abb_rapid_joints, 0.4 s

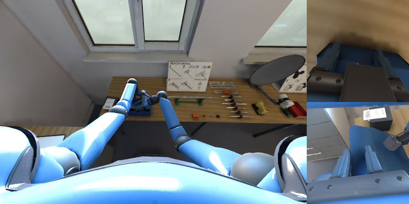R joints -22 17 85 52 -81 113, 503 142 200, -2 83 -55, 100 2 -1, 34. L joints -4 41 41 -1 -75 5, 677 180 71, 11 0 -99, 1 -100 0, 80. Torso joints 660. Base. Camera 99 2 874, 55 2 -83, 3 -100 0
T_ROB_R: MoveAbsJ [-21.8,17.3,85.5,52.3,-80.7,113.0], vmax, fine, tool0;
T_ROB_R: g_MoveTo 33.8;
T_ROB_L: MoveAbsJ [-3.6,40.9,40.9,-0.6,-75.5,4.5], vmax, fine, tool0;
T_ROB_L: g_MoveTo 79.6;
Set_torso [660.5];
Set_base [0.0,0.0,0.0];

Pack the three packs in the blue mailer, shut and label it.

T_ROB_R: MoveAbsJ [-23.8,11.3,90.5,48.6,-68.9,100.1], vmax, fine, tool0;
T_ROB_R: g_MoveTo 32.3;
T_ROB_L: MoveAbsJ [-3.6,41.2,40.2,-0.5,-75.4,4.3], vmax, fine, tool0;
Set_base [0.2,0.0,0.0];
